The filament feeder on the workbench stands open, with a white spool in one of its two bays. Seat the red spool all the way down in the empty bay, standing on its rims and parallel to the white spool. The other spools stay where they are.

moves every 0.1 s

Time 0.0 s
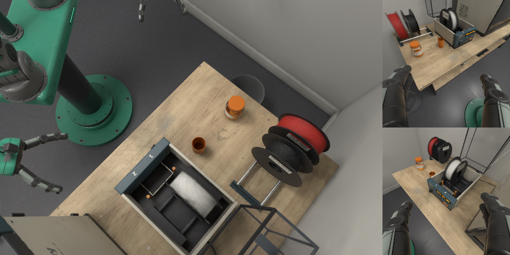C573 R413677283580561499507488401126t500425646i512574647m488574647e314608320 L477690413514560421402500482126t500575645i512426647m488426647e422622504

hold
R505501502t500506500i500494500m500494500
R514502506t500512500i500489500m500489500
R526503512i500489500m500489500
R537504516t500510499i500490499m500490499
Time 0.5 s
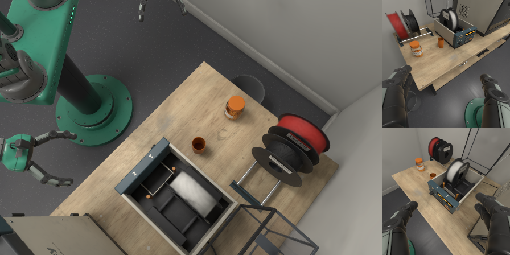C573 R421678286579561499507488401109t500436646i512563647m488563647e318607320 L477690413514560421402500482126t500575645i512426647m488426647e422622504

R545506521t500507500i500489500m500489500
R549507523t500506500i500489500m500489500
R551507525t500505500i500488500m500488500
R552507524t500506500i500496500m500496500
R552507525t500507500i500496500m500496500
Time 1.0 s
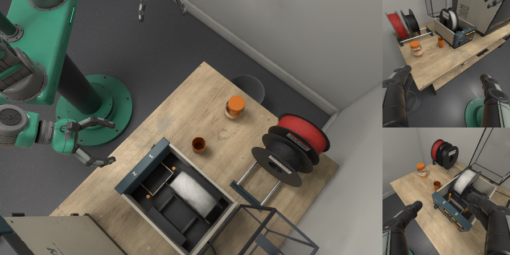C573 R447682298579561499508489401086t500446646i512549647m488549647e338606317 L477690413514560422402500482126t500575645i512426647m488426647e422622504

R553507525t500508500i500497500m500497500
R552507525500502498500t500501500i500495500m500495500
R552508525500505497500t500515500i500484499m500484499
R552508525499508495500t500501500i500499500m500499500
R552508526499509494500t500503500i500499500m500499500
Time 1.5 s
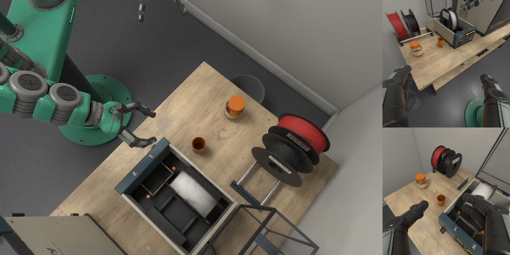C573 R474685310581558493500488401067t500456646i512540647m488540647e364608319 L477690413514560422402500482126t500575645i512426647m488426647e422622504

R551508526499511493500t500497499i500507500m500507500
R551508526499512492500i500504500m500504500
R552508526499513491500
R552509526499514491500t500499500
R552509525499514491500
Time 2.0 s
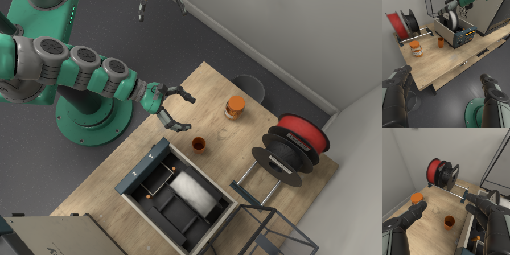C573 R502689323585547475477489403074t500454645i512545647m488545647e391616327 L477690413514560422402500482126t500575645i512426647m488426647e422622504

R553508524499514490500
R553510523499515490500
R553510523499515491500
R553511520499515491500
R554511519498514491500
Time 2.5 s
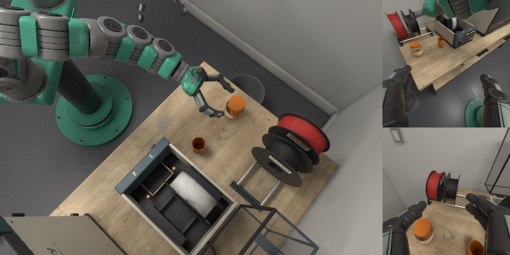C573 R530693333582533453453493412075t500453645i512545647m488545647e422630346 L477690413514560422402500482126t500575645i512426647m488426647e422622504

R552512515498513492500
R548512512499511492500
R544511508499510493500
R540511505499508495500
R538511502499507496500
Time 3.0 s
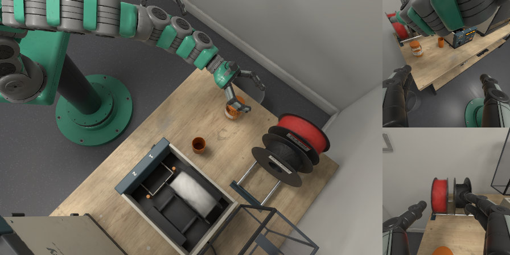C573 R553698338576525439438498422075t500453645i512545647m488545647e446646373 L477690413514560422402500482126t500575645i512426647m488426647e422622504

R536510498499506496500e533533536
R538512493499505496500e536532527
R538515489499503497500e536533515
R530517488e527530504
R519511489
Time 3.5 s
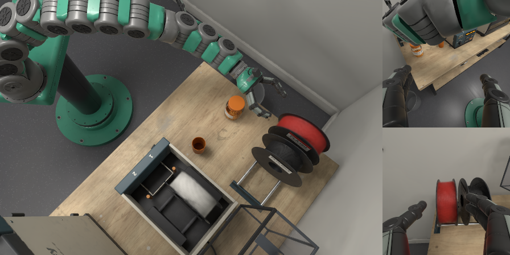C573 R571705335572521434433500426075t500453645i512545647m488545647e462662386 L477690413514560422402500482126t500575645i512426647m488426647e422622504

R509505492
R504502496
R501501499 L500500500
hold
hold
hold
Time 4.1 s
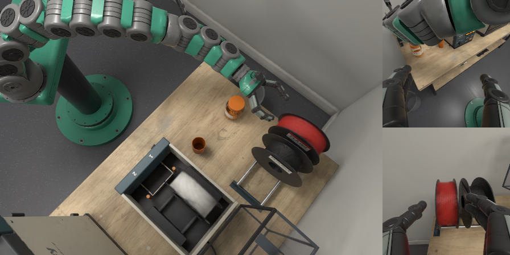C573 R572706333573521434433500426075t500453645i512545647m488545647e464665385 L477690413514560421402500482126t500575645i512426647m488426647e422622504

R505504496
R510507491
R514510485
R517509483
R518509483
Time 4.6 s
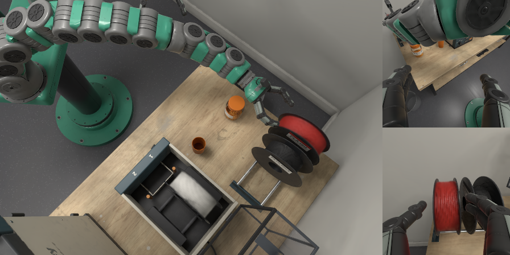C573 R577708329572521434433500426075t500453645i512545647m488545647e469672383 L477690413514560421402500482126t500575645i512426647m488426647e422622504

R517509486
R515505488
R512507489t500503500i500497500m500497500
R510503491t500505500i500495500m500495500
R508502494t500505500
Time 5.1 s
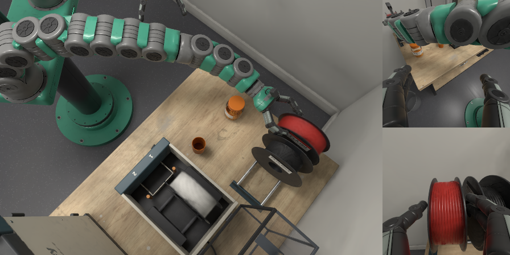C573 R585712322572521434433500426071t500455645i512544647m488544647e474681377 L477690413514560421402500482126t500575645i512426647m488426647e422622504

R504503496t500505500i500495500m500495500
R502502499t500505500i500495500m500495500
Rt500505500i500495500m500495500
Rt500506499
R500500500t500522495i500484497m500484497
Rt500536489i500472494m500472494
Rt500540486i500468492m500468492
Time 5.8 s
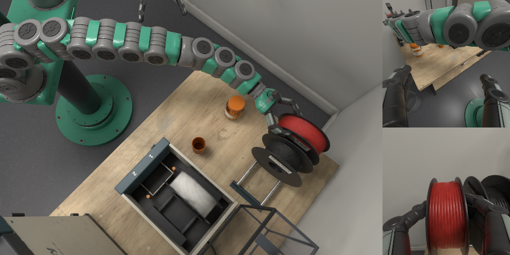C573 R586713321573521434433500426059t500462645i512538646m488538646e475683376 L477690413514560421402500482126t500575645i512426647m488426647e422622504

Rt500541485i500467491m500467491
R500499501
R497494502
R494487505
R491476509
R488467513
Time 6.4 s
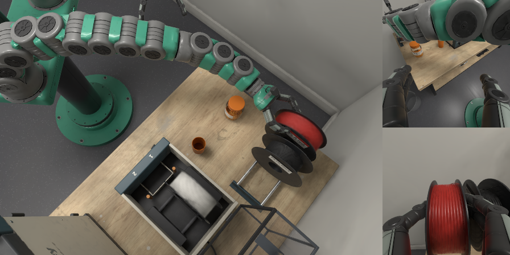C573 R583708323573521435433500426059t500462645i512538647m488538646e473678378 L477690413514560421402500482126t500575645i512426647m488426647e422622504

R484456514
R482450517
R481447517
R482448518
R481448517500500500500
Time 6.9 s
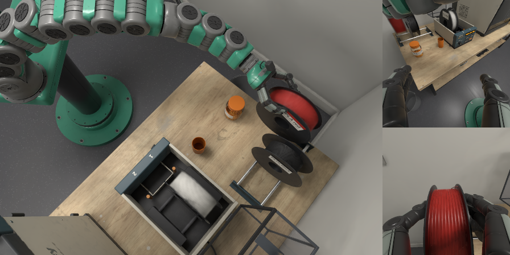C573 R574684332573522435433500425059t500462645i512538647m488538646e464653381 L477690413514560421402500482126t500575645i512426647m488426647e422622504

R481446516501500501500
R481448514502500503500
R480447511503500503500
R475452503503500503500
R469456492503501503500
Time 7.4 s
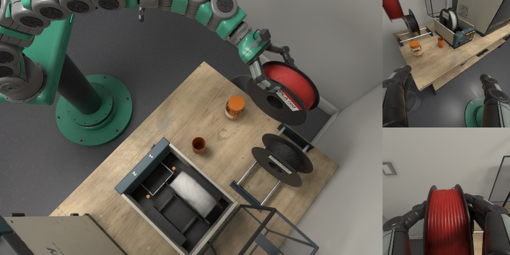C573 R562659336572529437434500425059t500462645i512538647m488538646e451629383 L477690413514560421402500482126t500575645i512426647m488426647e422622504

R465466480504501504500
R463474472504500505500
R462484464504500506500
R462486462504501505500
R463488460504501505500
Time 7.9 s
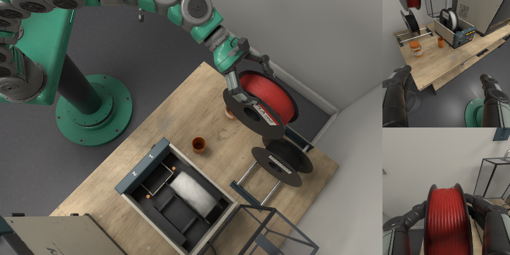C573 R545650322569540439434500425059t500462645i512538647m488538646e434612368 L477690413514560421402500482126t500575645i512426647m488426647e422622504

R463488460504500505500
R463489461505500505500
R463488461505501505500
R463489461504501505500
R463487462504500505500
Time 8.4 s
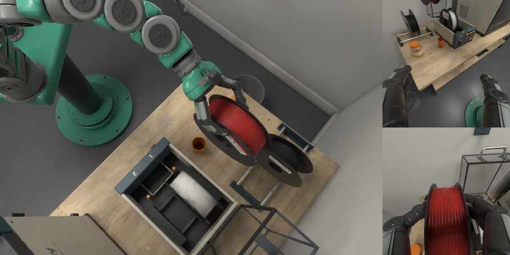C573 R525645302564551443433500426059t500462645i512538647m488538646e418603349 L477690413514560421402500482126t500575645i512426647m488426647e422622504

R463488462504500504500
R463489463504500504500
R462489463503500504500
R463491464503500503500
R461489464501501502500
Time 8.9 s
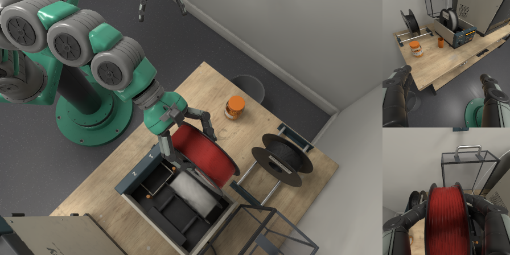C573 R504641280560559447434501425059t500462645i512538647m488538646e401600332 L477690413514560421402500482126t500575645i512426647m488426647e422622504

R460490465501501501500
R460492465
R461494465500500500500e465499476
R466504468e470503478
R473515473e476508480
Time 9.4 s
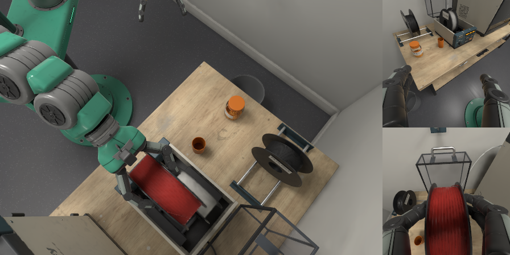C573 R485641262560560446433500425059t500462645i512538646m488538646e384600319 L477690413514560421402500482126t500575645i512426647m488426647e422622504

R482529479e484515481
R490539484e492518483
R498546490e500519487
R503551494e506520489
R504552495e510520490
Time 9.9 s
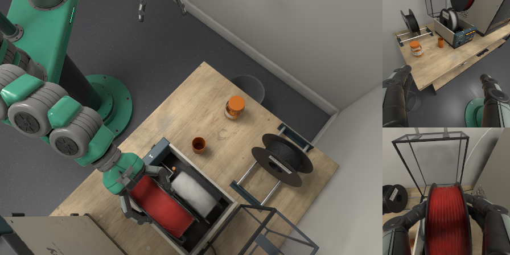C573 R482664255560560446433500426059t500462645i512538646m488538646e380610311 L477690413514560421402500482126t500575645i512426647m488426647e422622504

R506552496e512520490
R504548495e513520490
R504544496e512520491
R503538497e511518492
R503528497
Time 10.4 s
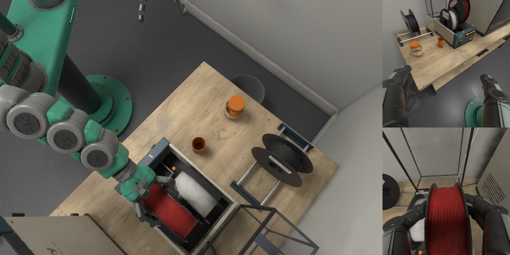C573 R485688253560560446433500426059t500462645i512538646m488538646e387621306 L477690413514560421402500482126t500575645i512426647m488426647e422622504

R502520499
R500514499
R499507500
hold
hold
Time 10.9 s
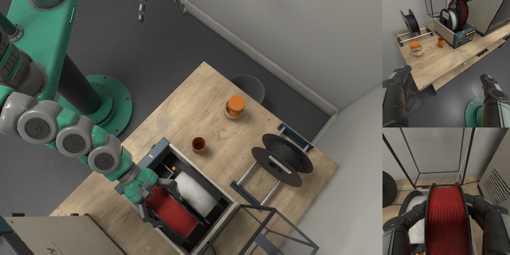C573 R486694252560560446433500426059t500462645i512538646m488538646e388625304 L477690413514560421402500482126t500575645i512426647m488426647e422622504

hold
R500499500
R501501500
R501502499
R501502498
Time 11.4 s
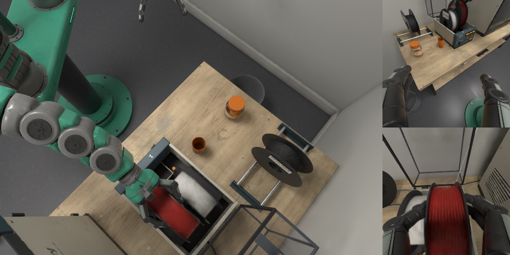C573 R486695252560560447433500426059t500462645i512538646m488538646e389626304 L477690413514560421402500482126t500575645i512426647m488426647e422622504

R500502498501500500500
R500502498501500499500
R500501498
R500501498501500499500
R500502498
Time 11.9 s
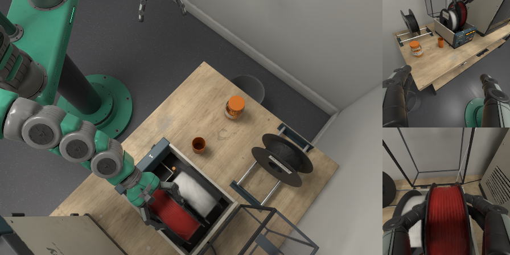C573 R487697251560560448433502426059t500462645i512538646m488538646e390628302 L477690413514560421402500482126t500575645i512426647m488426647e422622504

R500502498
R501502498501500499500
R500502498
R500502498
R499502499500500499500
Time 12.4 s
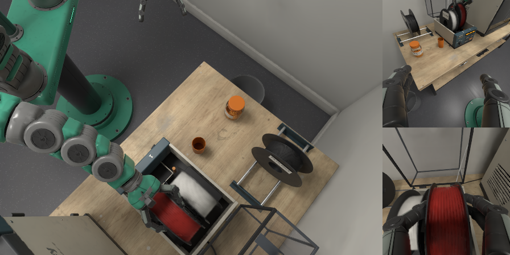C573 R487700249561560448433503426059t500462645i512538646m488538646e390629301 L477690413514560421402500482126t500575645i512426647m488426647e422622504

R499502499501500499500
R499503498
R499503498501500499500
R499503499
R499503499501500499500
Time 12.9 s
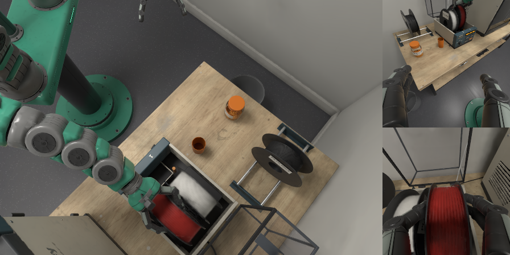C573 R487702248562560449433505426059t500462645i512538646m488538646e390632300 L477690413514560421402500482126t500575645i512426647m488426647e422622504

R498503499
R498503499501500499500e501499498
R498503499e503497499
R498503499e502498499
R498503500501500499500e500501498
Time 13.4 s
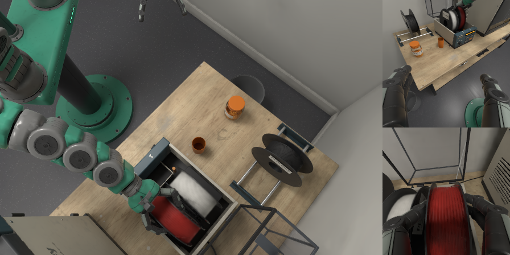C573 R486705247562560450433507426059t500462645i512538646m488538646e390633299 L477690413514560421402500482126t500575645i512426647m488426647e422622504

R499502501e499503498
R499502501e499503499
R499502501e500502499
R499498500
hold
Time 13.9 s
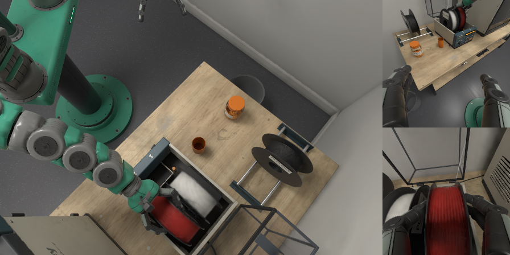C573 R486706247563560450433507426059t500462645i512538646m488538646e389634298 L477690413514560421402500482126t500575645i512426647m488426647e422622504

hold
R500498501
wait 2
Rt500539486i500468491m500469492
R500500500t500520496i500484498m500485498
R499500499t500499500i500500501m500500501
Ri500501500m500501500
R498500499t500499500i500502500m500501500
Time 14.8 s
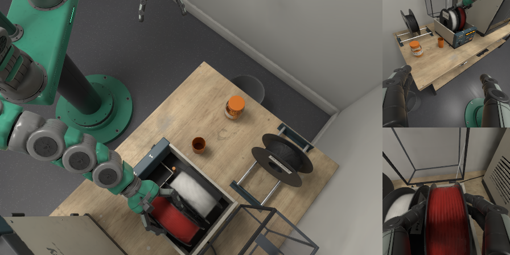C573 R486706247563560450434507426063t500459645i512539647m488539647e389633298 L477690413514560421402500482126t500575645i512426647m488426647e422622504

R499499499t500499500m500502500
R500497500t500498500i500503500m500503500
R502494502t500497500i500503500m500504500
R503491504
R504488505
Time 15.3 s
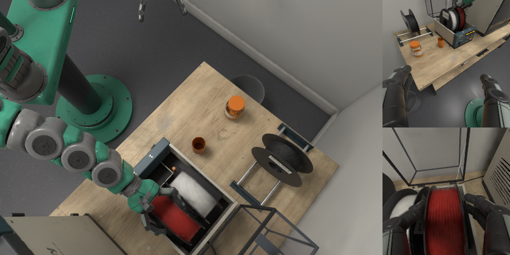C573 R487703248563560450433508426071t500454645i512542647m488543647e390631299 L477690413514560421402500482126t500575645i512426647m488426647e422622504

R505486505
R503483504
R501479505500500501500t500498500i500504500m500503500
R495473508499500501500t500492500i500509500m500508500
R489469514498500502500t500489500i500512500m500512500
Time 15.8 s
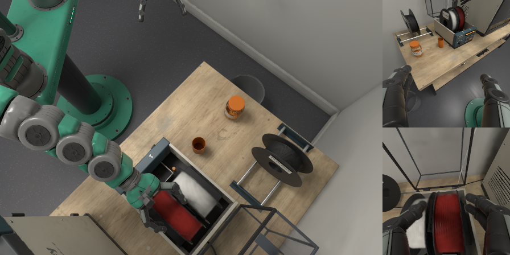C573 R487693251562560450433507426076t500452645i512546647m488546647e391622304 L477690413514560421402500482126t500575645i512426647m488426647e422622504

R480469520498500502500
R474471524498500502500
R472475523498500502500
R476478521498500502500
R482485516
